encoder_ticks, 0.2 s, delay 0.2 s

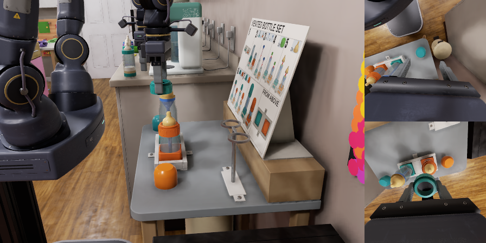R joints -43 24 -17 107 -13 60 -138, 383 -67 228, 0 -1 -100, -12 -99 1, 57. L joints 23 2 33 123 -24 61 2, 325 220 232, 0 0 -100, 34 94 0, 77. Torso joints 538. Base. Camera 440 -873 432, 0 93 -36, 100 -1 -3
1557,2324,1857,3269,1899,2726,473,57,2314,2068,2419,3444,1778,2746,2069,77,538,0,0,2048

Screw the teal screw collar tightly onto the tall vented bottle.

1527,2418,1939,3142,1913,2786,308,47,2314,2067,2419,3445,1779,2746,2069,77,538,0,0,2048
